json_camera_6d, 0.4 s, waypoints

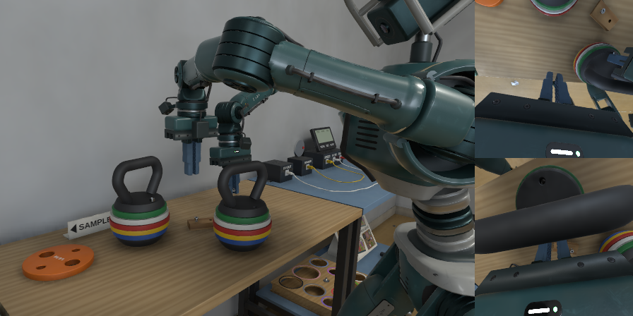R -14 87 949, 4 99 12, -75 11 -65, 12. L -104 25 790, -3 98 21, 77 -11 63, 7. Base. Camera 412, 3 -98 -20
{"right": {"position": [-0.014, 0.087, 0.949], "rotation": [0.662, 0.068, -0.747, -0.749, 0.112, -0.653], "gripper": 0.012}, "left": {"position": [-0.104, 0.025, 0.790], "rotation": [-0.639, -0.181, 0.748, 0.769, -0.113, 0.629], "gripper": 0.007}, "base": [0.000, 0.000, 0.000]}

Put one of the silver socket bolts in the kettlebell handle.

{"right": {"position": [-0.014, 0.092, 0.950], "rotation": [0.661, 0.067, -0.747, -0.749, 0.111, -0.653], "gripper": 0.000}, "left": {"position": [-0.104, 0.025, 0.790], "rotation": [-0.639, -0.181, 0.748, 0.769, -0.113, 0.629], "gripper": 0.008}, "base": [0.000, 0.000, 0.000]}
